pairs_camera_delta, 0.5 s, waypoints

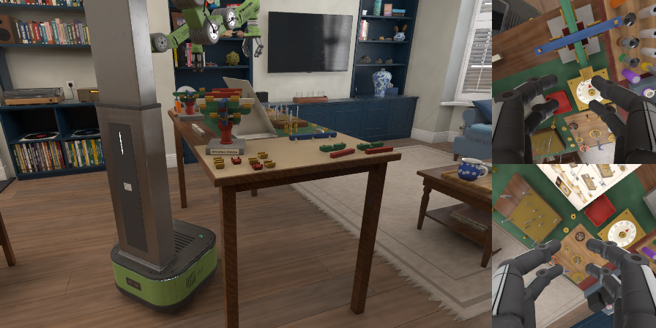R 39 -625 1668, 1 95 33, -92 -12 38, 30, tips 18 -23 146, 18 23 146, -18 23 146, -18 -23 146. L -291 -575 1780, 1 94 33, 2 -33 94, 41, tips 18 29 147, 18 -29 147, -18 -28 147, -18 29 147. Base. Camera 1158, -1 -94 -33

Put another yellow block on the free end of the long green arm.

R: position x=-1 y=-1 z=+3 rotation rx=-0.1 ry=+0.0 rz=-0.1 grip=-1 thumb thumb_x=+0 thumb_y=+1 thumb_z=+0 index index_x=+0 index_y=+0 index_z=+0 middle middle_x=+0 middle_y=+0 middle_z=+0 ring ring_x=+0 ring_y=+0 ring_z=+0 | L: position x=-1 y=+0 z=+3 rotation rx=-0.1 ry=+0.0 rz=-0.1 grip=-1 thumb thumb_x=+0 thumb_y=+0 thumb_z=+0 index index_x=+0 index_y=+0 index_z=+0 middle middle_x=+0 middle_y=+0 middle_z=+0 ring ring_x=+0 ring_y=+0 ring_z=+0 | base forward=-15 left=-11 turn_left=-0.9
